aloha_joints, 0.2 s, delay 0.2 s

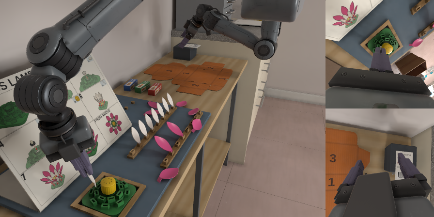R joints -5 3 -1 123 29 -80 -50, 494 -309 133, 60 -11 -79, 27 -90 33, 94. L joints -58 108 -14 52 -33 60 -139, 228 773 109, -7 -27 -96, -67 -70 25, 2. Torso joints 436. Base. Camera -158 1121 512, 43 -78 -46, -88 -48 0
[-1.006, 1.878, -0.239, 0.912, -0.576, 1.054, -2.430, 0.02, -0.085, 0.050, -0.019, 2.144, 0.504, -1.388, -0.879, 1.00, 0.436, 0.000, 0.000, 0.000]

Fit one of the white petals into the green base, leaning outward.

[-1.074, 1.846, -0.180, 0.888, -0.531, 1.047, -2.360, 0.00, -0.086, 0.049, -0.019, 2.144, 0.504, -1.387, -0.880, 1.00, 0.437, 0.000, 0.000, 0.000]
